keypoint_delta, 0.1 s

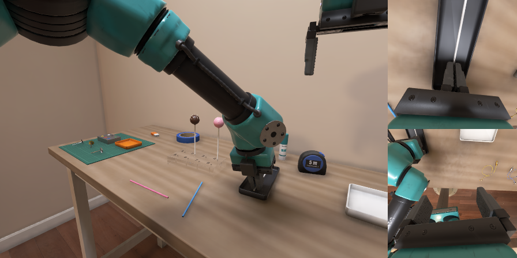R 227 -18 296, 0 100 0, 89 0 -45, 94. L 163 258 465, 27 95 17, 84 -14 -53, 3. Camera 280, 0 24 97, 100 1 0

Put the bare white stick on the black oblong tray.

L500499500496501502503500498
